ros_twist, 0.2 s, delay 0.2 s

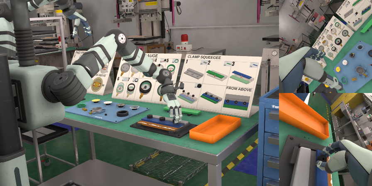R 486 -384 847, 0 0 -100, -58 -81 0, 18, tips 15 24 104, 20 54 105, 4 55 105, -8 34 50. L 442 123 1218, 0 0 -100, -100 0 0, 81, tips 13 10 103, 18 -89 104, 3 -89 105, -11 -90 102. Base. Camera -610 -1126 1298, 74 63 -24, 64 -77 -6

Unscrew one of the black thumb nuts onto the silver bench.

right_twist: {linear: {x: -0.005, y: 0.005, z: 0.000}, angular: {x: 0.00, y: 0.01, z: 2.19}}
right_gripper: {position: 0.003}
right_thumb: {thumb_x: 0.000, thumb_y: 0.000, thumb_z: 0.000}
right_index: {index_x: 0.000, index_y: 0.000, index_z: 0.000}
right_middle: {middle_x: 0.000, middle_y: 0.000, middle_z: 0.000}
right_ring: {ring_x: 0.000, ring_y: 0.000, ring_z: 0.000}
left_twist: {linear: {x: 0.000, y: 0.000, z: 0.000}, angular: {x: 0.00, y: 0.00, z: 0.00}}
left_gripper: {position: 0.081}
left_thumb: {thumb_x: 0.000, thumb_y: 0.000, thumb_z: 0.000}
left_index: {index_x: 0.000, index_y: 0.000, index_z: 0.000}
left_middle: {middle_x: 0.000, middle_y: 0.000, middle_z: 0.000}
left_ring: {ring_x: 0.000, ring_y: 0.000, ring_z: 0.000}
cmd_vel: {linear: {x: 0.000, y: 0.000}, angular: {z: 0.00}}
